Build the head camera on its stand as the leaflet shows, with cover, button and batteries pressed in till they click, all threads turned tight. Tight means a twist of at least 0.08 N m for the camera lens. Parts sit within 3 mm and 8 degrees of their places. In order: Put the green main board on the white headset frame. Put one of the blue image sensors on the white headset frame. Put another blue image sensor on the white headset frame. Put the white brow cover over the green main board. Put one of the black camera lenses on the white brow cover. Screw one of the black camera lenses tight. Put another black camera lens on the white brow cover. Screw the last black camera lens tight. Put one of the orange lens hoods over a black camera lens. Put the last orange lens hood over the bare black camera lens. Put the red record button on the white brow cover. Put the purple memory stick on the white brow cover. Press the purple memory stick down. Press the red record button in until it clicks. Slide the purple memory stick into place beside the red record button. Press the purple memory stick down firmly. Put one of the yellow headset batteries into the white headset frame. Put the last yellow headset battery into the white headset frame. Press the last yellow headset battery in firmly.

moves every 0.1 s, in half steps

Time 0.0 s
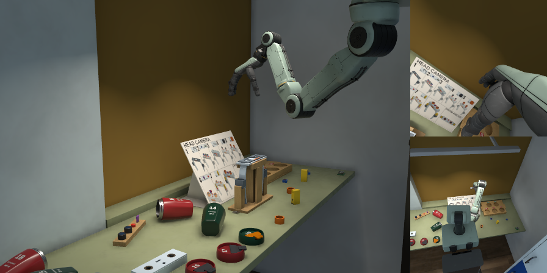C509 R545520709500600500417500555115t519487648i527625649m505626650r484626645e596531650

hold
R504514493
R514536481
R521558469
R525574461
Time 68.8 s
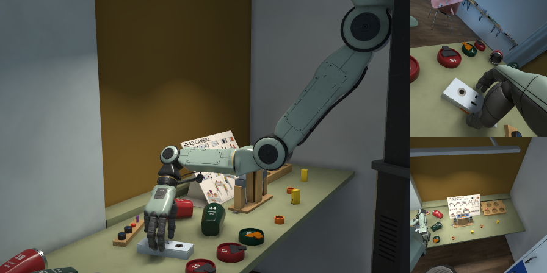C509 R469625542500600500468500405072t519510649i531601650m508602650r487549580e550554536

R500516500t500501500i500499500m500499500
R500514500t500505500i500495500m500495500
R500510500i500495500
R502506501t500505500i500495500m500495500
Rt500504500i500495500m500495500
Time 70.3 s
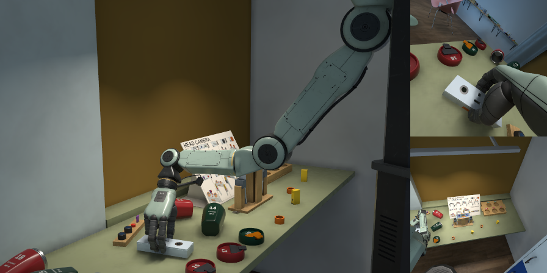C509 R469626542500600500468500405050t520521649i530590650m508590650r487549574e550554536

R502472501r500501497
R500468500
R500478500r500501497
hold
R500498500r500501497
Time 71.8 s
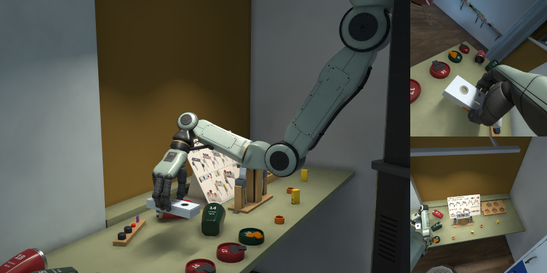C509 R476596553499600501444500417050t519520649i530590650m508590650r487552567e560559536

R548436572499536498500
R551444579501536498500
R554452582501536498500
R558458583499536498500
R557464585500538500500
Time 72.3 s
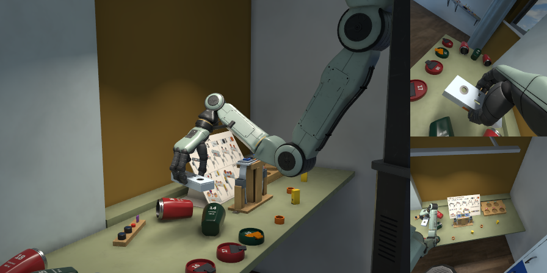C509 R491582574500600500419500442050t519520649i530590650m508590650r487552567e568561543

R557468585500538500500
R555472584501538498500
R555476584501536498500
R555478584501536498500
R557480585501538498500
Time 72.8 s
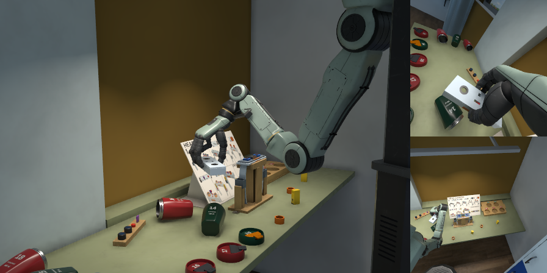C509 R506575597500600499403500474050t519520649i530590650m508590650r487552567e576561549

R557482586501538498500
R559486587502538499500
R559488587502536499500
R559490587500536500500
R558492589500536500500
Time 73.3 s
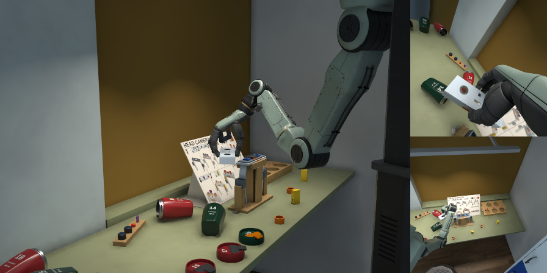C509 R523571621500600499400500510050t519520649i530590650m508590650r487552567e583560557

R560494590502536499500
R560498590502536499500
R560500590502534499500
R560502590501532498500
R559506587500530500500
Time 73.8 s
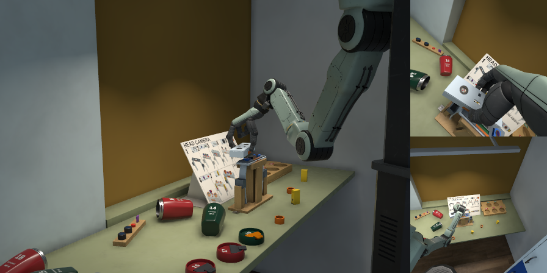C509 R540571646500600498409501541050t519520649i530590650m508590650r487552567e588556566

R553512579502528501500
R544518566502522499500
R528526541502514499500
R513526520502508499500
R502516507
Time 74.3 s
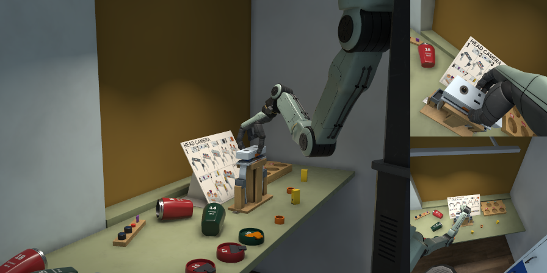C509 R548577659500600499416501554050t519520649i530590650m508590650r487552567e592553570

hold
hold
R500500500502500501500
hold
hold
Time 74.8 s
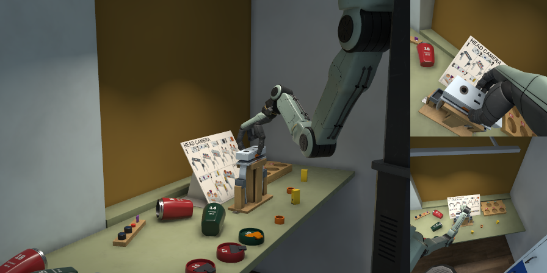C509 R548577659500600500416500554050t519520649i530590650m508590650r487552567e592554570

R500504500497500497500
R501508502493500496500
R501506504
R501504502
R501504498498500499500
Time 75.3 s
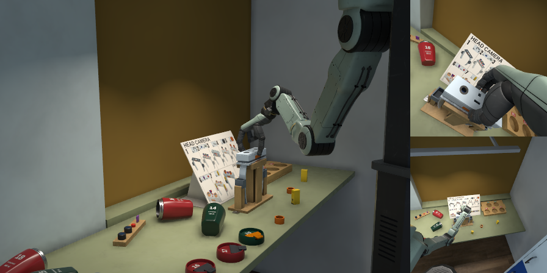C509 R549579660502600496416503554050t519520649i530590650m508590650r487552567e592552571

R501504498
R501502498
R501502496
R501502496502502501500
R501502498505500504500
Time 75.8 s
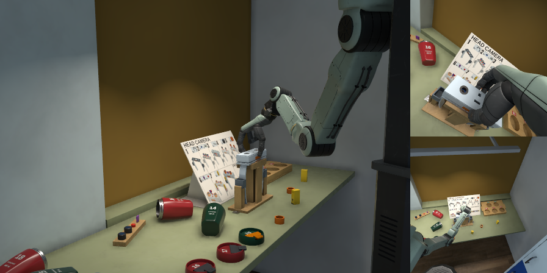C509 R549579659501600497416503555050t519520648i530590650m508590650r487552567e592553570

R501504498505500504500
R501504498503500503500
R500506500
R502506501
hold
hold
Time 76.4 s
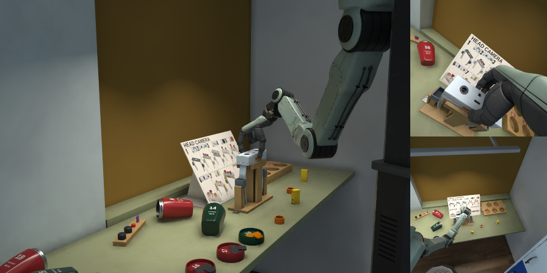C509 R549580659499600499416500555050t519520648i530590650m508590649r487552567e593554569

R500510500t501526495i499487498m500488497
R500514500t503539490i498480496m500482495r500500501
R500518500t503543487i498479495m500480494
R501522498t503543487i498478495m499479494
R501524498r500500499
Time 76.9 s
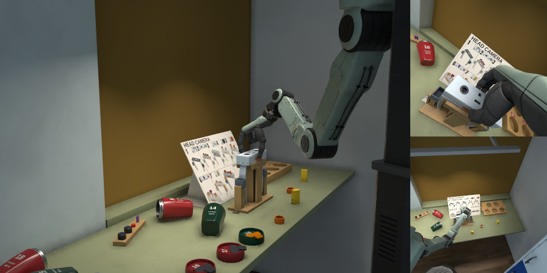C509 R549580659499600500416499555049t519521648i530589650m508589649r487552568e593555568

R501528498t504543487m499479493
R501532498
R501534498
hold
R501534498
hold
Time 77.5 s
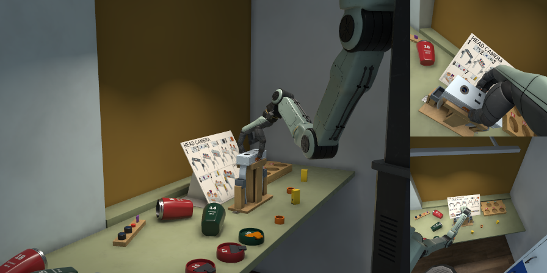C509 R549581659499600500416499555049t519521648i530589650m508589649r487552567e593555568

hold
R500530500
R499524502
R499518502
R499512502t503533492i499483497m500484496
R500508500t501512498i500494499m500494499
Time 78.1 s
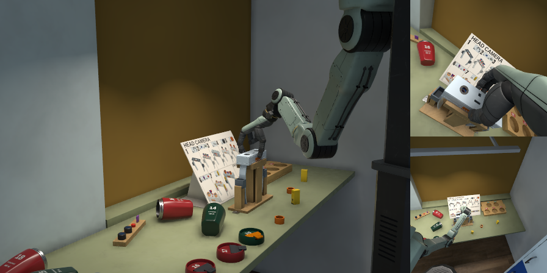C509 R549580659499600499416500555049t519521648i530589650m508589649r487552567e593555569

R500502500t499500500i500501500m499500500
R500502500t499500500m500501500
Rt499500500i500501500m500501500
Rt500501500m500501500
Rt500499500i500503500m500503500
R500496500t500494500i500507500m500507500r500499504
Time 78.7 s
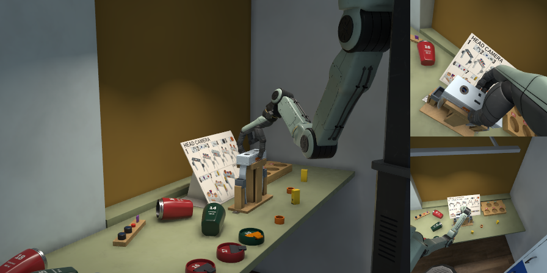C509 R549580659500600499416500555057t519517649i531593650m508593650r487551567e593555569

R500490500t501493500i500508500m500507500r500499506
R500482500t501497500i500504500m500504500r500499506
R500478500r500499506
R500472500t500502500r500499506
R496468499t500503500i500498500m500498500r500498505
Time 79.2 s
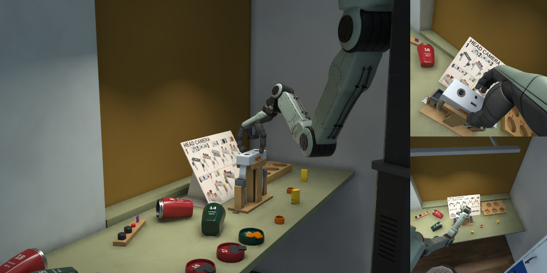C509 R549575659499600499416500555066t520514649i531598650m508599650r487549578e592553570

R485464487t500506500i500495500m500495500r500499503
R468464472t500509500i500492500m500492500
R445472453t500511500i500490500m500490500
R426482438500500500500t500503500i500499500m500499500
R418492429t501515497i499493499m500493498r500500498
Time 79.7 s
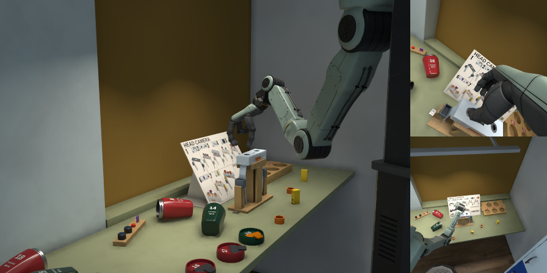C509 R535567647500600499416500555046t520524649i531590650m508590650r487548580e587555567

R416496429t500499500i500498500m500497500r499500500
R417498431t499500501i500496501m500496501r500500501
R417502431t500508499i500496500m500496500r500500499
R418504429t500499500i501500500m500499500r501500500
R418506429t500498500i500501500m500501500
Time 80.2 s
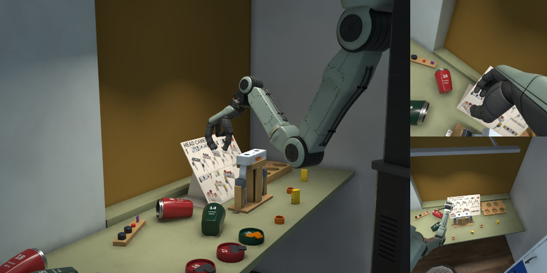C509 R515567630500600499416500555032t520532648i530584650m508583649r487548579e578559556

R418508429r500500501
R418510429
R419512432500496500500
R419512432500492500500
R417516431499488502500
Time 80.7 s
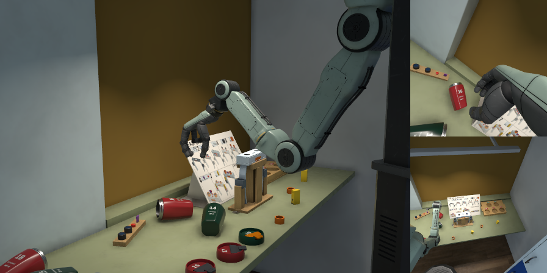C509 R490570609500600499414501551039t519527648i530586650m508585650r487548580e569560547

R417518431499486502500
R419520432500486500500
R421522432500484500500
R422526430499484502500
R421528432499484502500
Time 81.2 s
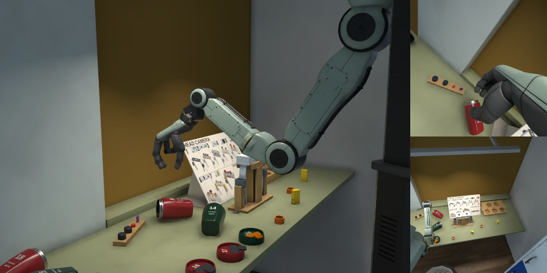C509 R467577590501600499408501539039t519527648i530586650m508585650r487548580e561559541

R423532435499482502500
R423536435501482502500
R425544435499482502500
R428548438499482502500
R431554441501484502500
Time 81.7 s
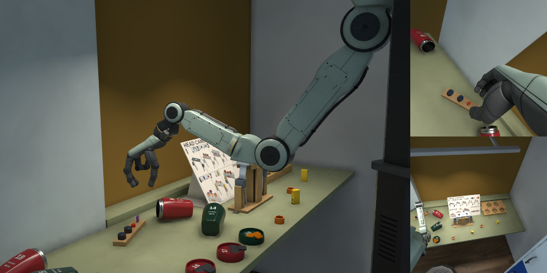C509 R446588572501600500403501522039t519527648i530586650m508585650r487548580e552555536

R435564444499484502500
R441574450499484502500
R451580459501486502500
R464582471501488502500
R478578483499490504500
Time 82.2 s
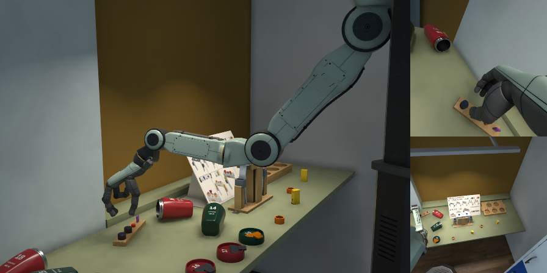C509 R433607561501600500401501510039t519527648i530586650m508585650r487548580e544551533

R490566493499492504500
R498552499
R501528502
hold
hold
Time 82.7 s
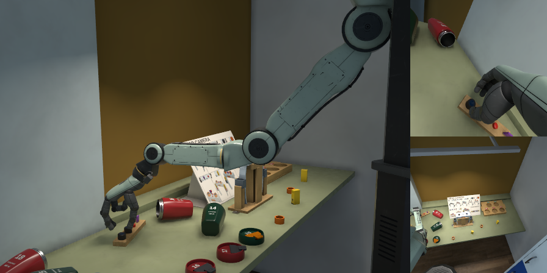C509 R432618560500600500400500507039t519527648i530586650m508585650r487548580e542549533

R502500501500498500500
hold
R500500500500500500500
hold
hold
R500508500
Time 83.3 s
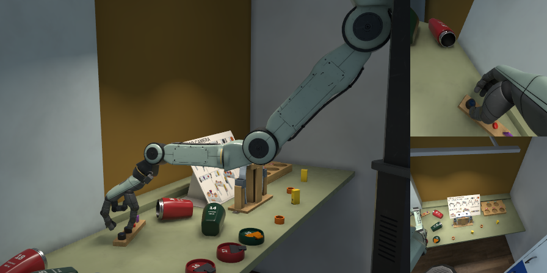C509 R432619560500600500400500506039t519527648i530586650m508585650r487548580e542549533

R500516500
R500522500
R500522500
R502520501
R500516500t500501500i500498500m500499500
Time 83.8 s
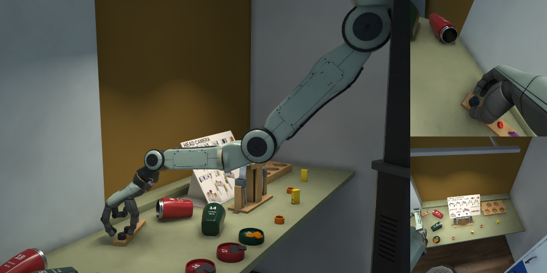C509 R432624560500600500400500506039t519527648i530585650m508585650r487548580e541549534

R500514500t500505500i500495500m500495500
R500510500i500495500
Ri500495500m500495500
Rt500503500i500495500m500495500
Rt500503500i500495500m500495500
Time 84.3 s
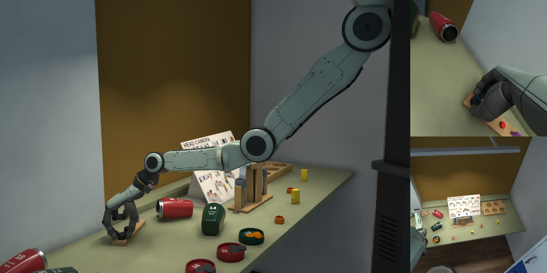C509 R432626560500600500400500506025t520533648i530577650m508577650r487548580e541548534

Rt500503500i500495500m500495500
Rt500504500i500495500m500495500
Rt500499500i500499500m500495500
R500498500t500501500i500498500m500499500
R502494501t500507499i500497499m500499499r500500499
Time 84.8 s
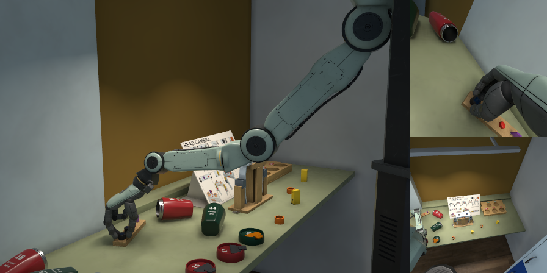C509 R432626560500600500400500506022t520533649i531574650m508573650r487548580e541548534

R502486501t501510498i500496499m500498499r500500496
R500482500i499496498m500497498
R500480500t501509498i499494498m500495498r500500496
R500478500r500500497
R500476500t501509498r500500497
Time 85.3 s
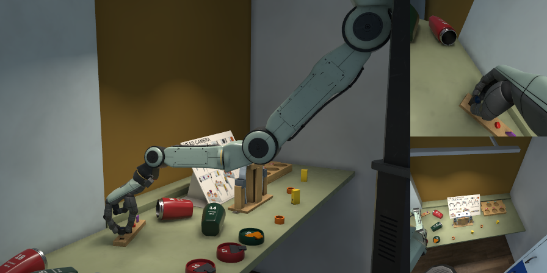C509 R432621560500600500400500506019t519535649i531573650m508573650r487549574e542549533

R500478500t501510498r500501497
R500486500r500501497
Ri499494499r500501497
Rr500501497
Rt501511497
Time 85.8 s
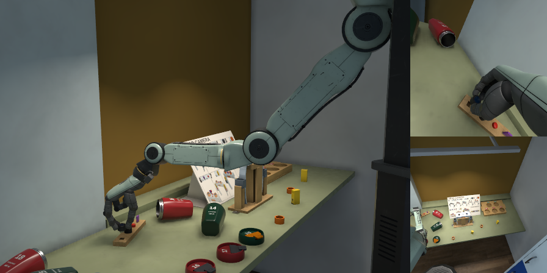C509 R432618560500600500400500506019t519535649i531573651m508573650r487550569e543550533

R501496502i499493498r500501498
R515478513m499495498r500501499
R532460526
R554452544t502512497m500494498
R569450557
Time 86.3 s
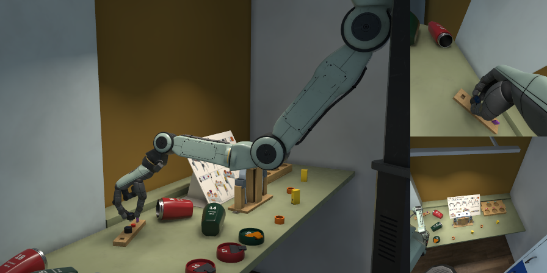C509 R441609567499600500400499506018t520536649i531573651m508573650r487551568e549554534

R578454563
R579456566
R579460566
R579460566
R581460566
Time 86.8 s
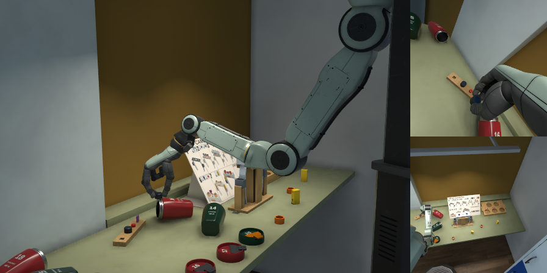C509 R462597584499600500400499506018t520535649i531573651m508572650r487551568e561560539

R581462566
R581462566
R581462566
R581464566
R583466569
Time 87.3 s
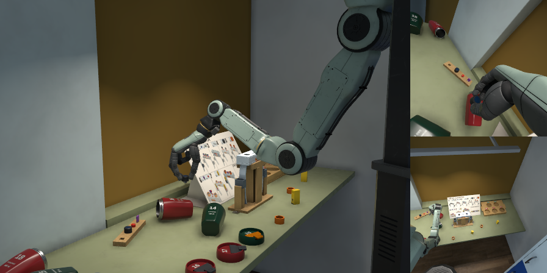C509 R484587602499600500400499506018t520535649i531573651m508572650r487551568e570561546

R583466569
R583464569
R583466569
R581466568
R581468566
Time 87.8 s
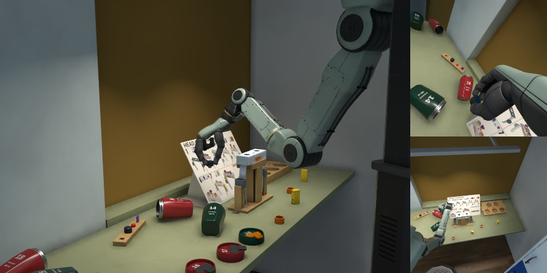C509 R507578620499600500400499506018t520535649i531573651m508572650r487551568e576559556

R583468567
R583468567
R583470567
R581474566
R577474565
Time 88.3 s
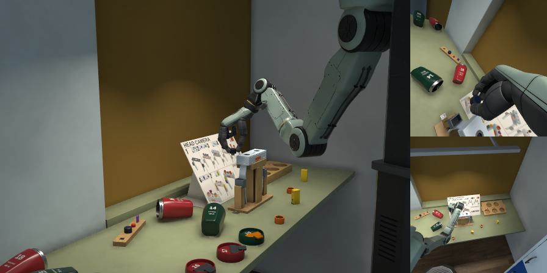C509 R530570639499600500400500506018t520535649i531573651m508572650r487551568e584553568

R571480559501498498500
R561490548
R544506535
R527518522
R510514509
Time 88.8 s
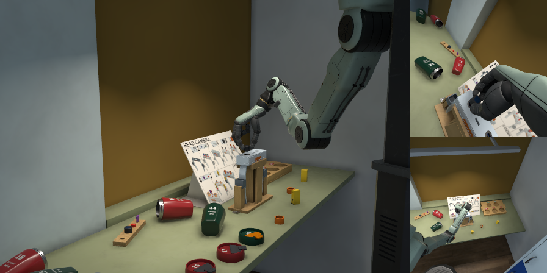C509 R543570649500600500400500505018t520535649i531573651m508572650r487551568e590548576

R502506501
hold
hold
R500504500
R498508499
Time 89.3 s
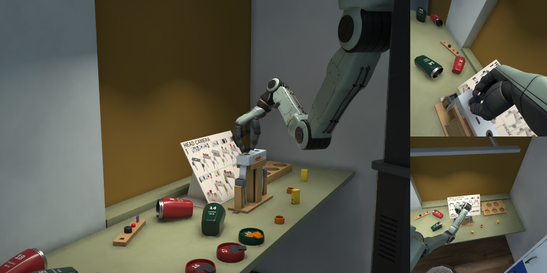C509 R543571649500600500400500505018t520535649i531573651m508572650r487551568e590548576

R499508498
R501506498
R500506500
R500504500
R500504500
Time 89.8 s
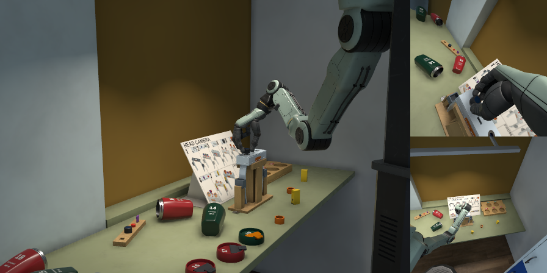C509 R543573649500600500400500505018t520535649i531573651m508572650r487551568e590549575

R500506500
hold
hold
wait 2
R500502500
R500504500500506500500
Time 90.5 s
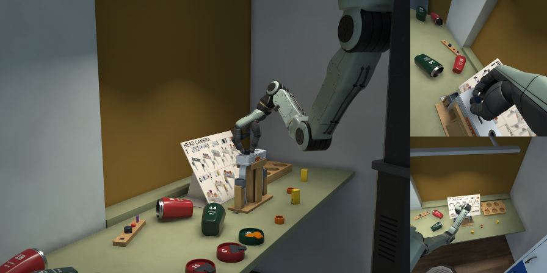C509 R542574649500600500400500506018t520535649i531573650m508572650r487551568e590549575

R500504500500538500500
R500504500500570500500m500496498
R501504498500584500500
R501504498500584500500
R501504498501582498500
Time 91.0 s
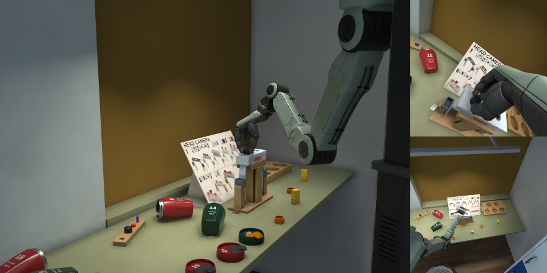C509 R543574649500600500425500566018t519536649i531573650m509573650r487551568e590558562

R501504498501582498500
R501504498500582500500
R501502498500582500500
R499502498501582498500
R499504498501582498500t503511497
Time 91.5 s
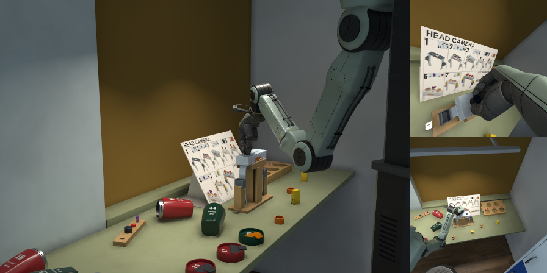C509 R543574649499600500484500599018t519536649i531573650m509573650r487551568e584562554

R499502498501582498500
R499502498501584498500
R498504499499586498500t502507498i499496498m500497499
R498502499499588498500t500501500i500499500m500499500
R498502499501580498500t499500500i500501500m500501500
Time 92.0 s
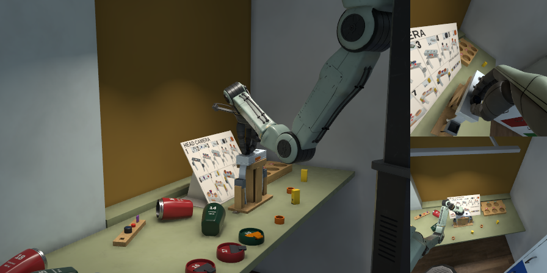C509 R543574648499600500566500575020t519534649i532574650m509573650r487551568e571556558

R500502500501522498500t500499500m500501500
R500502500499452498500i500501500m500501500
R502500499498420499500t501499500i500502500m500501500
R502500499499414502500t501496500i500504500m500505500
R500500500499414502500t500496500i499507500m500507500r500498505
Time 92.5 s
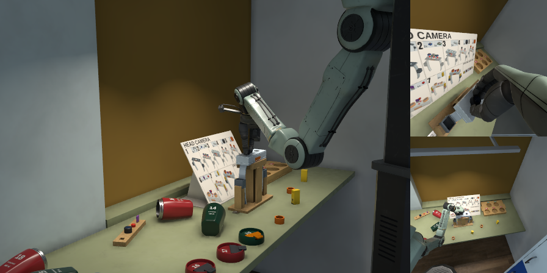C509 R543574648500600499522501598027t520531649i531577650m509577650r487551568e577559555

R499500502502418501500t500498500i499505500m500505500r500499506
R499500502502422501500t500501500i500502500r500499506
R502500501499422502500t500502500r500499506
R502498501499422502500m500499500r500499506
R502500501499422502500i500499500
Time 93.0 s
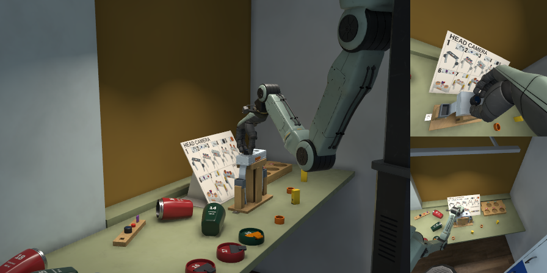C509 R543574649501600501449500586030t520532649i531581650m509580650r487549578e587561555

R500500500498420501500
R499500502498420501500
R499500502499418502500
R502500501499416502500
R502498501498414501500i500498500
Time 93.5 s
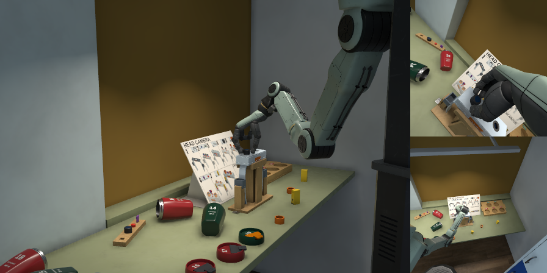C509 R543574649500600501403500525029t520532649i531580650m509580650r487549579e590555568

R500498500498412501500t500504500i500494500m500496500
R499498502498414499500t500505500i500493500m500495500
R500498500498424499500t500505500i500493499m500495500
R498498499498456499500t499500500i499499499m500495500
R500498500500486500500m500495500
